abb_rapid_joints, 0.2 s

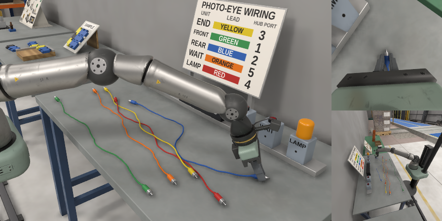R joints 34 73 -23 40 24 44 -2, 642 -554 17, 29 -33 -90, -75 -66 0, 14. Torso joints 530. Base. Camera -7 -968 573, 54 72 -44, 80 -60 0
MoveAbsJ [34.4,72.9,-22.8,40.1,24.1,44.1,-1.5], vmax, fine, tool0;
g_MoveTo 13.8;
Set_torso [529.7];
Set_base [0.0,0.0,0.0];

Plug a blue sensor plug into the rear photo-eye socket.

MoveAbsJ [34.6,72.3,-22.5,40.3,24.1,44.4,-2.2], vmax, fine, tool0;
g_MoveTo 0.0;
Set_base [0.0,0.1,0.0];
